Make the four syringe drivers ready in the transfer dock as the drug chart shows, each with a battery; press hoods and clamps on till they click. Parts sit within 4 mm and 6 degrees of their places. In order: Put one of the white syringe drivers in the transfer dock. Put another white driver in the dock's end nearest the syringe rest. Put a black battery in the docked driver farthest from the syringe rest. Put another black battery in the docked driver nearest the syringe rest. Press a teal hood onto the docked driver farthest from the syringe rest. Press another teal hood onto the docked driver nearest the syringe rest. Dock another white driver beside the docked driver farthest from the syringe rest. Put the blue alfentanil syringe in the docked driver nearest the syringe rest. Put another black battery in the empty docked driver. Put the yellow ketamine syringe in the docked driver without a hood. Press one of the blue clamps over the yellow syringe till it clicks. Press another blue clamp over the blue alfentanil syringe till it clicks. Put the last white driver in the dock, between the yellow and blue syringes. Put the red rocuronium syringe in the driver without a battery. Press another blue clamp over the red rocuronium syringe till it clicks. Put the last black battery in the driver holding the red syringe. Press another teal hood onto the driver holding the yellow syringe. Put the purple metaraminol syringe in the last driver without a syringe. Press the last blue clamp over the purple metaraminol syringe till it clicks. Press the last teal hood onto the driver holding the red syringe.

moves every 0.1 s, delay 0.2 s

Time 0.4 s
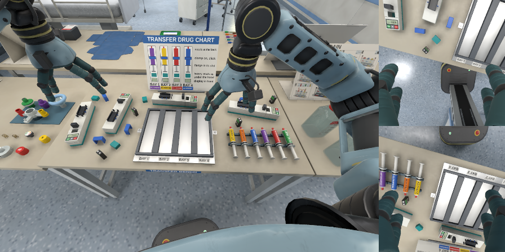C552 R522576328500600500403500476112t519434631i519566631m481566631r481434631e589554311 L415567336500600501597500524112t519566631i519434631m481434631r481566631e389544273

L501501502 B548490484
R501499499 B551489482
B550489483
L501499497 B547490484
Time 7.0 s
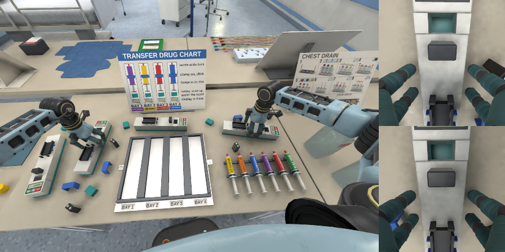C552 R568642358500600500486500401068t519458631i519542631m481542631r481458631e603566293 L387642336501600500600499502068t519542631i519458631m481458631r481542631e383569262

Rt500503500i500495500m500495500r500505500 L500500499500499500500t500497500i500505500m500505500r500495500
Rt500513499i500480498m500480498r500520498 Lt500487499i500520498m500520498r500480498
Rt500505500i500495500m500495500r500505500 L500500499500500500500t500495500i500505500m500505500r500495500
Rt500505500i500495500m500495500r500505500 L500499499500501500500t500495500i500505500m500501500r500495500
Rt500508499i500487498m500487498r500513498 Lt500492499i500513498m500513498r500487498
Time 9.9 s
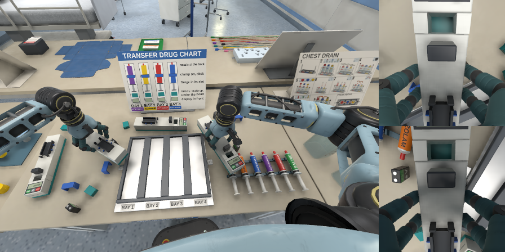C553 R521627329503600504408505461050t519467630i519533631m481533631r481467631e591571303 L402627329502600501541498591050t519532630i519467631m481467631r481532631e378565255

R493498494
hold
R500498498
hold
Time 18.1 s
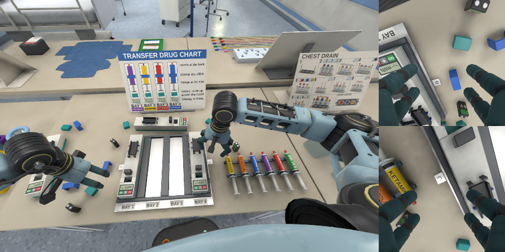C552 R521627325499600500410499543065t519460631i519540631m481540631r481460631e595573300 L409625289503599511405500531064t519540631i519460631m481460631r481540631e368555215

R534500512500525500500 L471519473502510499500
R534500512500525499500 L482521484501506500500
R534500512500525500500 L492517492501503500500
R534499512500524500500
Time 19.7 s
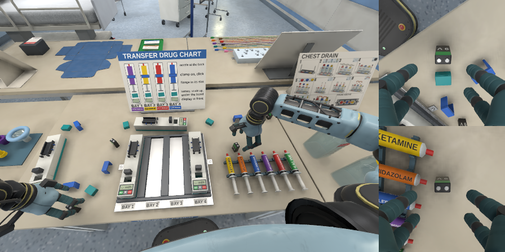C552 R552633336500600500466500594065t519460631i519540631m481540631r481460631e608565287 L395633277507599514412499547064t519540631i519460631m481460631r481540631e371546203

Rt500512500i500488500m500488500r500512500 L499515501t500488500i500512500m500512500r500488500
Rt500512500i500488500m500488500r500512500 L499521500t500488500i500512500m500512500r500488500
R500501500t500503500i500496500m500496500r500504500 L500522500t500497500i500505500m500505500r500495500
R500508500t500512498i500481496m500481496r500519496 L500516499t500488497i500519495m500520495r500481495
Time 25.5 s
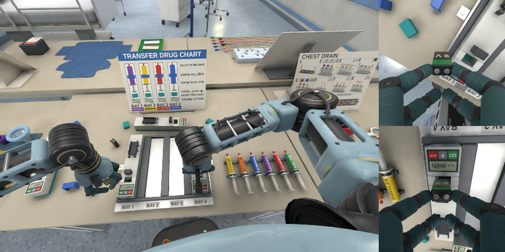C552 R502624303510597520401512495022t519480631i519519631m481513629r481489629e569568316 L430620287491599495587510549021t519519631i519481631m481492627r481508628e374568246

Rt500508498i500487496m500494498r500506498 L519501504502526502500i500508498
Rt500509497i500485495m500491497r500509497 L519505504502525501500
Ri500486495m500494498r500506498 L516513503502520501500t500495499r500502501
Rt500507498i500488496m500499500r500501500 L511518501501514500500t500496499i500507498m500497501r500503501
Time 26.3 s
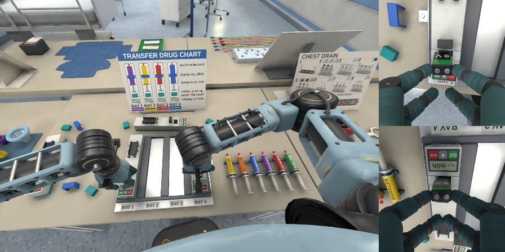C552 R502624303510597520401512495022t519481631i519518631m481510628r481493628e569568316 L439625290488599502599512509023t519520631i519481631m481486630r481514630e378571253

Rt500505499i500492498m500501500r500499500 Lt500495499i500509498m500503499r500497499
Rt500506498i500490497m500497499r500502499 Lt500494498i500511496m500505498r500495498
Rt500507498i500488496m500495498r500505498 L501500499501500501500
R500501498501500500500 L501501498503500502500i500509497m500502499
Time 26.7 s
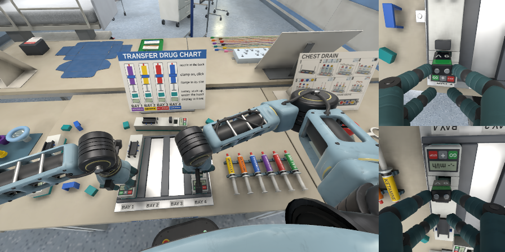C552 R502624303510597520401512495022t519481631i519519631m481514629r481489629e569568316 L439625290488599502599512508022t519519631i519481632m481487630r481514630e378572253

R500503497502500500500 L502502497505501502500r500499500
R500504497i500489496m500499500r500501500 L502502496r500501501
R500504497t500506499i500490497m500501501r500499501 L501502497503500501500r500501500
R499503497t500505499i500491497m500502501r500498501 L501502498
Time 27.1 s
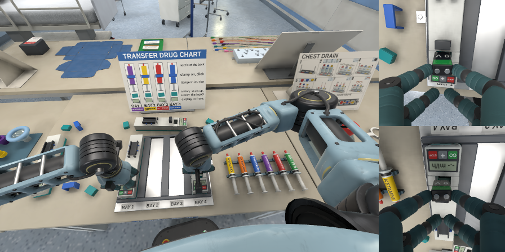C552 R502625303510597521401512495022t519481631i519518631m481510628r481492628e569568316 L439626289486599505599513508022t519519631i519481631m481489629r481511629e378572253

R497502496i500492497m500503501r500497501 L501503499
R498502496t500504499i500493498m500504501r500496501 L502502498
R499502497t500503499i500495498m500504501r500496501 L503502496i500510497r500499500
R501503500499500501500m500504501r500496501 L503501496m500501500
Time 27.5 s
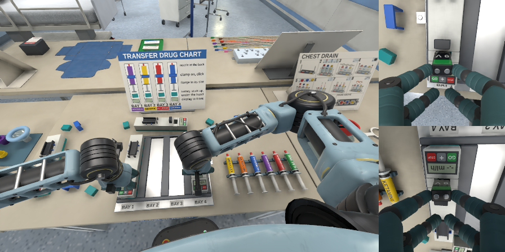C552 R502626302510597522401512495022t519480631i519519631m481512629r481491629e568569316 L439627289486599507599514509022t519519631i519481631m481489629r481512629e378573253

R502504502497500501500i500494498m500501500r500499500 L502502497r500498500
R503504502t500506498i500490497m500497499r500503499 L500503500499500499500t500494498
R502503501498500501500t500508498i500488496m500493498r500506498 L499503502497500498500r500499500
R501501500t500509497i500486495r500507497 Li500509497m500499500r500501500
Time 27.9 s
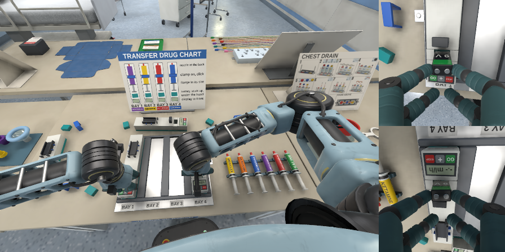C552 R502627302510597520401511495023t519480631i519519631m481515629r481487629e569569315 L440628288486599507599514509022t519519631i519481631m481489629r481511629e379573253

Rm500494498 L499501501t500495499
Rt500508498i500488496m500498500r500502500 Li500508498m500498501r500502501
Rt500506498i500489497m500501501r500499501
Ri500491497m500503501r500497501
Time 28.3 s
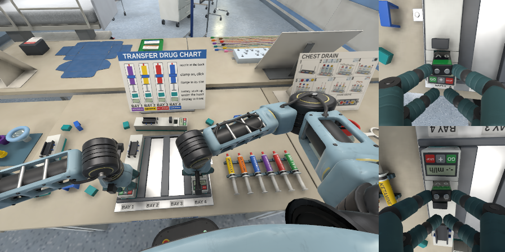C552 R502628302509598519401510495021t519481631i519518631m481508628r481494627e570569315 L440628289488599504599512508022t519519631i519481631m481489629r481511629e378573252

Rt500504499i500492498m500504502r500496502 Lr500501500
R501500500t500503500i500494499m500506502r500495502 L500500500t500496499i500507498m500498500r500502500
R502503502496500502500 L499502501497500497500t500497499i500506498r500503500
R503507504493500504500i500494498r500497501 L498505503493500495500i500505499m500497501r500503501
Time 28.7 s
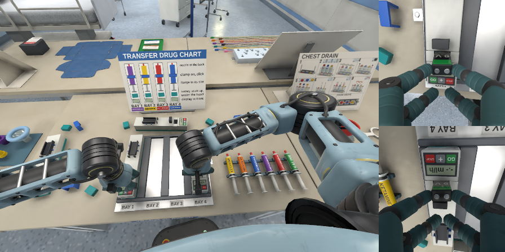C552 R502628303509598519401510495022t519481631i519519631m481511629r481491629e570569315 L439628289488599504599512508022t519519631i519481632m481488629r481512630e378573252

R504511505489500506500t500503499i500495498m500502500r500497501 L497508504490500493500i500506498
R504514506489500507500m500502501 L497510505489500492500t500494498i500510497m500502499r500497499
R504515504490500507500i500496499m500502500r500497501 L497511504491500493500i500511496m500505498r500495498
R503514503492500505500t500502499m500502500 L498511503493500494500
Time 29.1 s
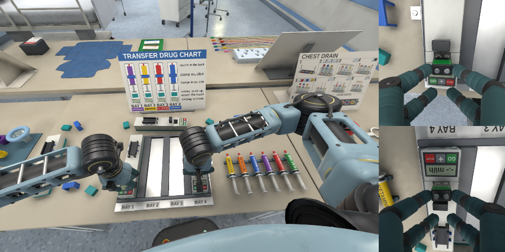C552 R503630304505599510400505494023t519480632i519519631m481515630r481487630e575570313 L439631290494600495599507507022t519519631i519481632m481485630r481515630e378573251

R502512501t500503499i500495499m500500499r500499500 L498510502m500503499
R501509500497500502500t500504499i500493498m500498499r500502499 L499508500498500498500r500499500
Rr500504499
Rt500505498i500491497m500496499r500504498
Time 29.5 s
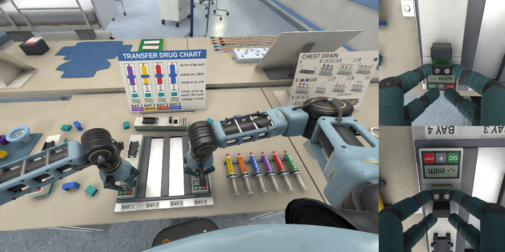C552 R503634305501600503400501494023t519480631i519519632m481516630r481486630e578571311 L438634291499599489600502507022t519519631i519481631m481490628r481510628e378574251

Rr500503499
hold
Rt500505499 Li500509497m500499500r500501500
Rt500506498i500490496m500498499r500502499
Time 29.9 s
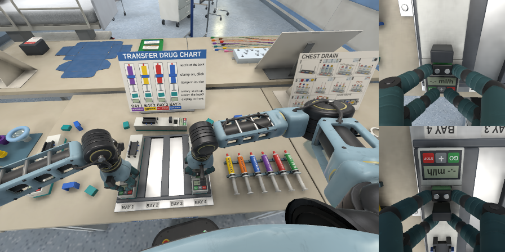C552 R503635305500600503400500494022t519481631i519519631m481513629r481489629e579571311 L438635291499599489600502507022t519519631i519482631m481490628r481510629e378574251

Rt500505499i500492498 L500500500499500500500t500496499i500507498
Rt500502500i500497500m500499500r500501500 Lt500499500i500502499
R500500499t500499500i500501500m500502500r500498500 Lt500501500i500499500
Rt500497500i500504500m500505501r500495501 Lt500503500i500497500m500497500r500503500
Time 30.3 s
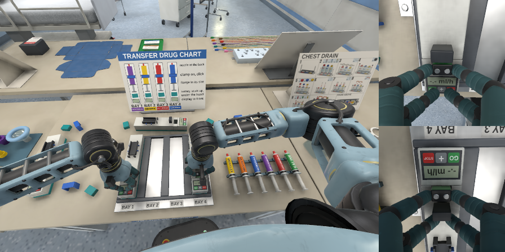C552 R503635305500600503400500494022t519480631i519518631m481512629r481490628e579571311 L438635291499599489600502507022t519519631i519481631m481489628r481511629e378574251

R500498499t500495500i500506500m500507501r500493501 L501498499t500506500i500495500m500495500r500505500
R501490499t500487500i500515500m500516502r500479502 L501489499t500515500i500487500m500483502r500517502
R501479501i500515500m500515502r500482502 L498480498500501500500t500516500i500489500m500483502r500517502
R504469511500503500500t500494499i500509499m500512501 L487471497500506500500t500507500i500493500
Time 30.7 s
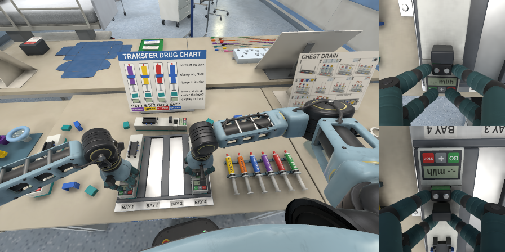C552 R503635305500600502400500494030t519476631i519522631m481516629r481486629e579571311 L438634291499599488600502507030t518523631i519477631m481486628r481514629e378574251

R507466524500506500500t500499500i500502500m500507501 L473470495500511500500m500492501r500508501
R513476542499512500500m500504500r500497500 L455482492499517500500t500497500m500496501
R517490557499517500500 L441499489498521500500m500497501
R520502567499520500500i500499500 L431513488497524500500
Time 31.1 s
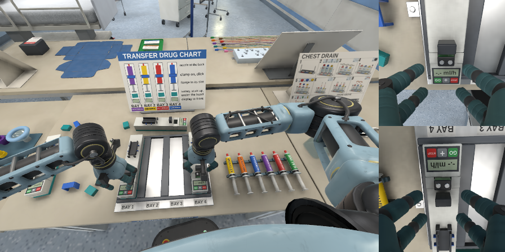C552 R504627309500600502400500497049t519468631i519533631m481530631r481470631e581567311 L433627290499599489600502501048t518533631i519469632m481471630r481530631e374569247

R522508573500522500500e506495498 L428520487497525500500r500501500
R523511575500522500500e500496501 L431524488497525500500
R523512575501523500500 L439527488498523500500
R523513575501523500500 L456528491498517501500
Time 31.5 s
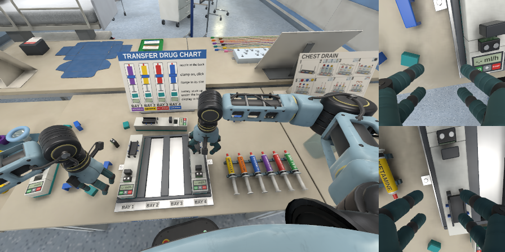C552 R510627329500600501402500517048t519468631i519532631m481531631r481469631e584565310 L413630287496599487597500476047t518532631i519469632m481469631r481531631e370564232

R523513575501523500500 L473527494499511501500
R523513575501523500500 L487519497
R523513574501523500500
R522516569501520500500 L499504499
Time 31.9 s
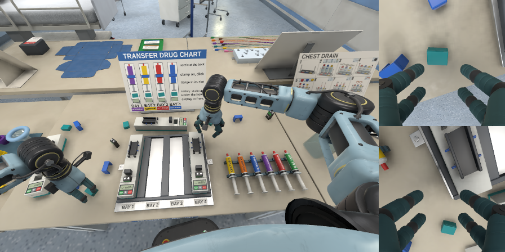C552 R516630352500600500409500540048t519468631i519532631m481532631r481469631e580566312 L400638285494599486591500459047t518532631i519469632m481469631r481531631e369563227

R520518561501517500500
R515522544502512500500
R509524527
R505519513
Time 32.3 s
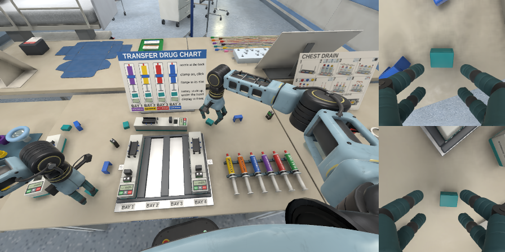C552 R523635373500600498419501559048t519468631i519532631m481532631r481469631e569568315 L399640284493599486591500458047t518532631i519469632m481469631r481531631e369563227

hold
hold
hold
hold
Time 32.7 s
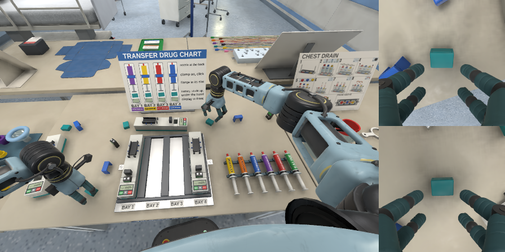C552 R524641378500600500422500562048t519468631i519532631m481532631r481469631e566570316 L399640284493599486591500458047t518532631i519469632m481469631r481531631e369563227

hold
R500508499500499500500 L500507499
R500515499 L500515499
R500521499499498500500 L500521499
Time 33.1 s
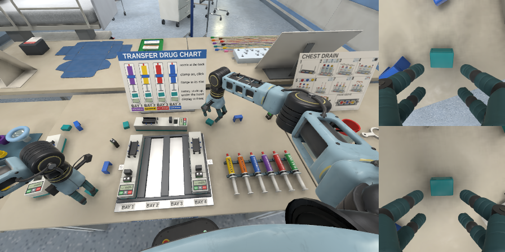C552 R524641378500600500421500562048t519468631i519532631m481532631r481469631e566570316 L399640284493599486591500458047t518532631i519469632m481469631r481531631e369563227

R500521499 L500522500
R500516499 L500516499
hold
L501503499
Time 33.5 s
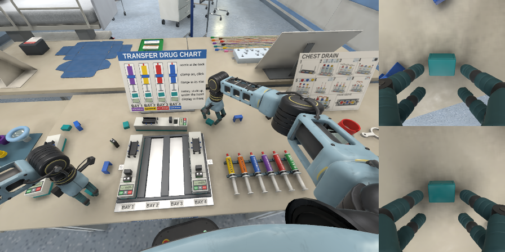C552 R524648378500600499420501561048t519468631i519532631m481532631r481469631e563573315 L399647284493599486591500458047t518532631i519469632m481469631r481531631e370565228

hold
hold
hold
hold
hold
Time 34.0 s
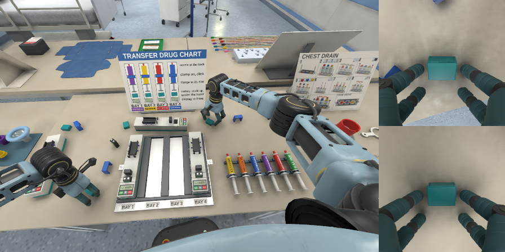C552 R524648378500600499420500560048t519468631i519532631m481532631r481469631e563573315 L399648284493599486591500458047t518532631i519469632m481469631r481531631e370566229

Rt500512500i500488500m500488500r500512500 Lt500488500i500512500m500512500r500488500
hold
Rt500503499i500495499m500495499r500505499 Lt500494500i500505500m500505500r500495500
Rt500512496i500480494m500481494r500519494 Lt500493497i500514495m500513496r500488496
Rt500522491i500466484m500469485r500531485 Lt500482493i500530487m500526488r500474489
Rt500529487i500459477m500463479r500537479 L500499499t500475489i500540479m500536481r500465481
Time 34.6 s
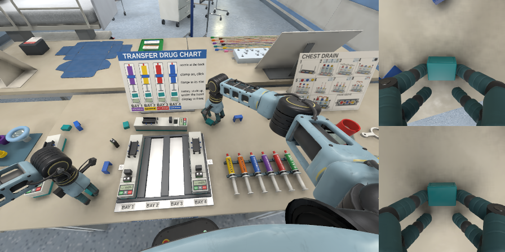C552 R524648378500600500420500560034t519475631i519525631m481522631r481478631e563573315 L399648284493599486591500458033t518524631i519475632m481478631r481522631e370566229

R500499499m500474484r500526484 Lm500527484r500473484
R500497499t500527489i500461479m500482490r500518490 L500497499t500474490m500518490r500482490
R500490499t500524491i500463482m500484492r500516492e502493501 L501490499t500477491i500536482m500515492r500485492
R500481497t500523492i500464483m500486493r500514493 L502482500500499500500t500478492i500535483m500513493r500486493
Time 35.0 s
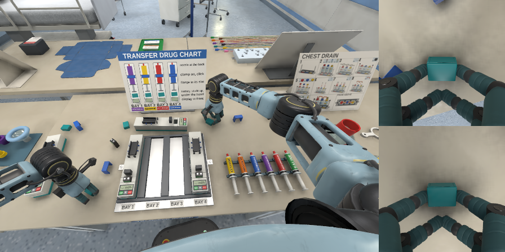C552 R524648378500600499420500560029t519478630i519523631m481505624r481495624e563573315 L399648284493599486591500458029t518523630i519477631m481495625r481505625e370566228

R499470490500498500500t500522492i500466484m500487493r500513493 L508470501500495500500t500479493i500533485m500512494r500488494
R496463481500495500500t500520493i500468486m500489494r500511494 L515462502500491500500t500480494i500532487m500510495r500489495
R492464466500490501500t500519494i500471488m500491496r500509496 L529459504500486500500t500481494i500530487m500509495r500490495e500493512
R488469452500486501500t500517495i500472489m500493497r500507497 L541462506500483500500t500482494i500529488m500508496r500492496
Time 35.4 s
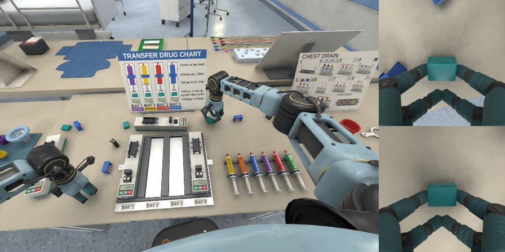C552 R524643377500600500420500560029t519478630i519523631m481506625r481495626e567570315 L400642285494599486592500460030t518523630i519477631m481495625r481506626e369564228

R485476441500483500500t500516495i500474490m500494497r500506497 L552466508499480500500t500484495i500527489m500506497r500494497
R483481435500481500500t500516495i500475490m500495497r500505497 L559470509499479500500t500485496i500525491m500505498r500495498
R481484432499480500500t500515496i500476491m500496498r500504498e524492491 L562472509499479499500t500486496i500524491m500504499r500496498
R481485431499480500500i500477492e518494493 L563474509500479499500i500523492m500503499r500497499
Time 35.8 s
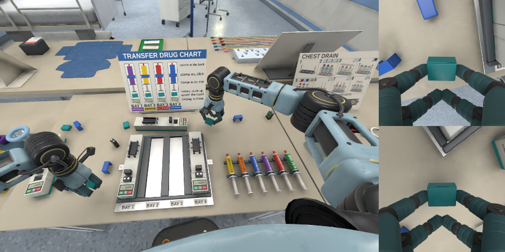C552 R520634364500600501412499548030t519477631i519523631m481506626r481494626e578567313 L412631287496599485597500477030t518523630i519477631m481494626r481506626e370564235

R481484431499480500500e514495494 L559481508500481499500t500487496i500522492m500502499
R481484430498480500500t500514496i500478492m500497499r500503499e509497496 L552491507500483500500i500521493r500498499
R481485430498480500500t500513496m500498499r500502499e505497498 L537503505500488500500m500501499r500498499
R481485430498480500500i500479493m500499499r500501499 L522512503t500488496r500499499
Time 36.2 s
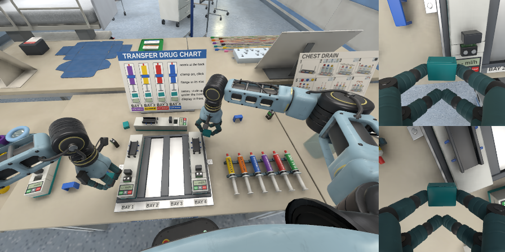C552 R513628341500600502403499526030t519477631i519524631m481506626r481494626e584565310 L432623290500599484600500501030t518523631i519477631m481493626r481507627e375567248

R481485430499480500500t500512497i500480494m500499500r500501500 L510512501i500520493
R480486431499481500500m500499500r500501500
R482492437499484500500
R485500446499487500500i500481494m500499500r500501500 L500501499t500487496i500523492m500503499r500496499
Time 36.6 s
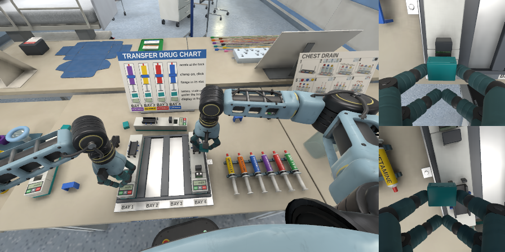C552 R507624320500600501400500506031t519477631i519524631m481507627r481493627e583564310 L438626291501599484600500507030t518523631i519477631m481493626r481507626e377570252

R489510461t500511497m500500499r500500499 Lt500486496m500504498r500496498
R494516477t500510497i500482494m500501500r500499500
R497515488499498500500i500483494
Lm500503499
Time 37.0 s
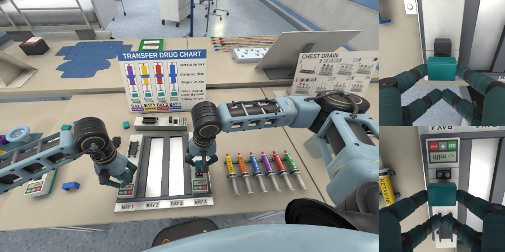C552 R504624307500600501400500495031t519477631i519524631m481508627r481493627e580567312 L438626291501599484600500507030t518523631i519477631m481493626r481506626e377570252

Rt500511497i500481494m500499500r500501500
Rt500512497
Ri500480493m500498499r500502499
hold
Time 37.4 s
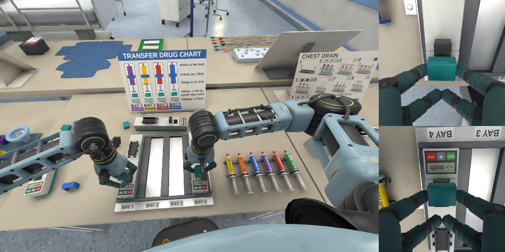C552 R503627305500600500400500494031t519477631i519524631m481508627r481493627e579568312 L438626291501599484600500507030t518523631i519477631m481493626r481506626e377570252

Rt500511497i500482494m500499500r500501500
R501500499 L501500499
R502502499m500501500r500499500 L501502499
R502506498 L502507499
R501511498t500510497i500483494m500501500r500499500 L501512499
R501514499 L501515499
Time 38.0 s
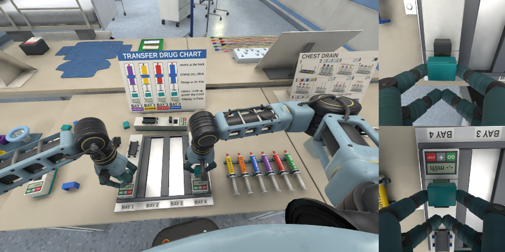C552 R503628305500600500400500494031t519477631i519524631m481508627r481492627e579569311 L438627291501599484600500507030t518523631i519477631m481493626r481506626e378571252

R500515499t500511497i500481494m500499500r500501500 L501516499
R500514499t500512496i500480493m500498499r500502499 L501515499
R500514499t500513496m500497499r500503499 L501513499
R500511499r500502499 L500510499t500487496i500522492r500498499
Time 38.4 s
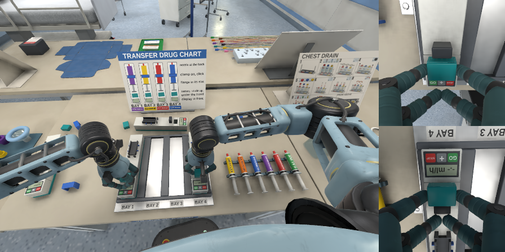C552 R503633305500600500400500494031t519477631i519523631m481508627r481492627e579570311 L438632291501599484600500507030t518523631i519477631m481493626r481506626e378572252

L500507499
R501505499t500512497m500499500 L500505499
hold
R501501500 L501500499
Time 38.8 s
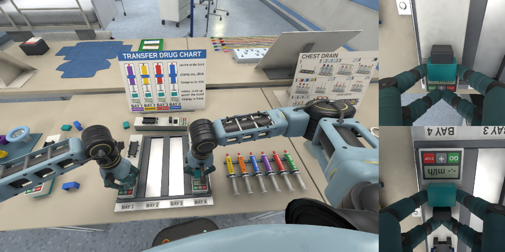C552 R503635305500600500400500494030t519477631i519523631m481507626r481493626e579571311 L438634291501599485600500507030t518523630i519477631m481494626r481507626e378573252

R501497499 L501497499i500523492m500504498r500496498
R500496499 L500496499
hold
hold
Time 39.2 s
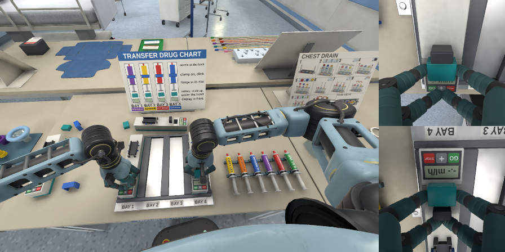C552 R503634305500600500400500494030t519477631i519523631m481507627r481493626e579571311 L438634291501599484600500507030t518523630i519477631m481494626r481507626e378573252

Rt500512497i500481494r500501500
R501498499i500482494m500499500r500500501
Rt500511497m500500499 L501498499
Rt500508498i500486496m500501500 Lt500489497i500518494m500503499r500497499
Rt500503499i500495499m500500499r500500499 Lt500496500i500506499m500501500r500499500
Rt500499500i500501500m500501500r500499499 Lt500501500i500499500m500499500r500501500
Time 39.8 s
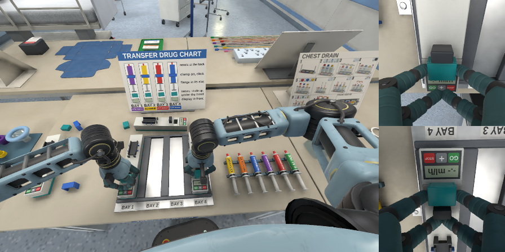C552 R503634305500600500400500494031t519477631i519524631m481508627r481493627e579571310 L438633291501599484600500507030t519523631i519477631m481494626r481507626e378573252

R500498499t500497500i500503500m500503501r500497500 Lt500503500i500497500m500497500r500503500
R500496499t500495500i500505500m500505501r500495501 L500496499t500505499i500495499m500495500r500505500
R500489499t500492500i500507500m500515503r500484503 L500489499t500517500i500484499m500475504r500524504
R503480500t500496499i500504499m500516503r500483503 L498480500t500518500i500482499m500470504r500530504
